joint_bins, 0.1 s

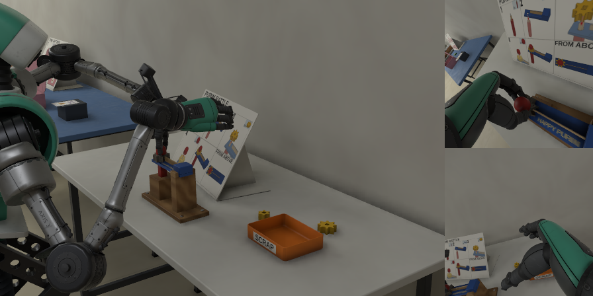R joints 22 37 22 134 -112 74 -125, 478 -225 1130, 34 79 -51, 94 -25 24, 96, tips 15 -12 123, 21 106 124, 4 106 125, -13 107 122, -28 104 102. L joints 116 42 -110 110 69 -100 127, 512 203 931, 1 0 -100, -48 -88 0, 24, tips 16 -26 124, 23 -65 126, 6 -65 125, -10 -43 56, -22 -42 51. Torso joints 217. Base. Camera -16 -1459 1484, 38 87 -31, 91 -41 -2

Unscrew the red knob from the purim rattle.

128 128 128 128 128 128 128 255 128 128 128 128 128 128 128 128 128 128 128 128 128 128 128 132 122 123 121 138 126 139 27 127 135 130 129 122 130 128 126 129 128 128 128 128 128 128 128 128 128 128
